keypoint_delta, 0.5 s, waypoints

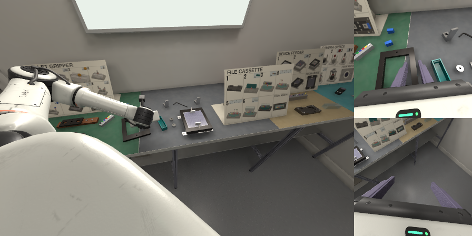R 416 191 -70, 30 83 47, 80 5 -59, 128. L -182 490 466, -24 74 62, 93 0 36, 36. Base. Head 36 45. Camera 515, 0 71 71, 100 0 0

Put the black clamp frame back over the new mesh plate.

R500500500 L500506500466500487534500513 B500500500 E499500
